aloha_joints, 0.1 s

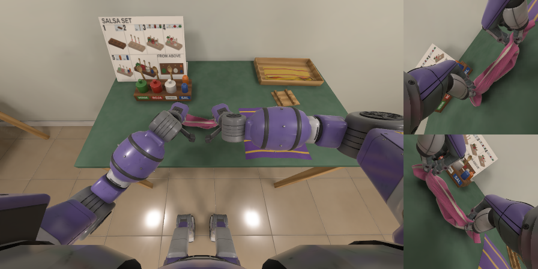R joints 74 38 -95 114 4 -73 73, 469 -79 58, 25 -17 -95, 94 30 19, 0, tips 19 41 125, 28 51 126, 9 51 128, -13 47 122. L joints 28 21 -37 116 -8 -72 24, 469 90 66, 26 17 -95, -94 28 -20, 0, tips 14 -42 125, 22 -53 126, 4 -50 125, -12 -47 121. Torso joints 495. Base. Head 0 60. Camera 116 0 551, 50 0 -87, 0 -100 0
[0.491, 0.372, -0.647, 2.023, -0.137, -1.253, 0.423, 0.00, 0.014, -0.042, 0.125, 0.022, -0.053, 0.126, 0.004, -0.050, 0.125, -0.012, -0.047, 0.121, 1.290, 0.666, -1.658, 1.990, 0.066, -1.275, 1.279, 0.00, 0.019, 0.041, 0.125, 0.028, 0.051, 0.126, 0.009, 0.051, 0.128, -0.013, 0.047, 0.122, 0.495, 0.000, 0.000, 0.000, 0.000, 1.048]

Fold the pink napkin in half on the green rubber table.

[0.457, 0.378, -0.642, 2.035, -0.145, -1.244, 0.441, 0.00, 0.019, -0.071, 0.110, 0.019, -0.031, 0.116, 0.005, -0.041, 0.121, -0.012, -0.046, 0.121, 1.263, 0.672, -1.658, 2.004, 0.047, -1.286, 1.302, 0.00, 0.018, 0.072, 0.111, 0.019, 0.036, 0.119, 0.005, 0.039, 0.121, -0.013, 0.047, 0.122, 0.495, 0.000, 0.000, 0.000, 0.000, 1.048]
